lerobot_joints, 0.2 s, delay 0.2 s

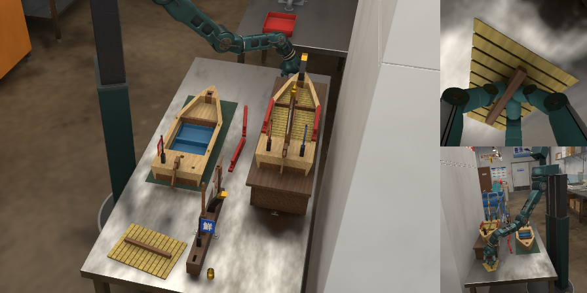R joints -12 37 48 -21 -50 -145, 632 83 24, 0 1 -100, -97 26 0, 5, tips 0 -19 152, 5 3 151, -6 3 148. Torso joints 727. Base. Camera -146 -1732 1294, 20 74 -64, 97 -23 2
{"j1.pos": -11.6, "j2.pos": 37.5, "j3.pos": 47.6, "j4.pos": -21.5, "j5.pos": -50.1, "j6.pos": -144.7, "grip.pos": 3, "thumb_x.pos": 0.0, "thumb_y.pos": -19.4, "thumb_z.pos": 152.4, "index_x.pos": 5.1, "index_y.pos": 3.0, "index_z.pos": 151.0, "middle_x.pos": -5.8, "middle_y.pos": 3.4, "middle_z.pos": 147.9, "t1.pos": 727.1, "forward.pos": 0.0, "left.pos": 0.0, "turn_left.pos": 0.0}

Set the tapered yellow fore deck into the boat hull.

{"j1.pos": -11.6, "j2.pos": 36.4, "j3.pos": 54.2, "j4.pos": -19.9, "j5.pos": -55.4, "j6.pos": -147.2, "grip.pos": 19, "thumb_x.pos": 0.0, "thumb_y.pos": 12.3, "thumb_z.pos": 132.6, "index_x.pos": -26.8, "index_y.pos": -16.0, "index_z.pos": 119.6, "middle_x.pos": 20.8, "middle_y.pos": -11.3, "middle_z.pos": 124.3, "t1.pos": 727.2, "forward.pos": 0.0, "left.pos": 0.0, "turn_left.pos": 0.0}
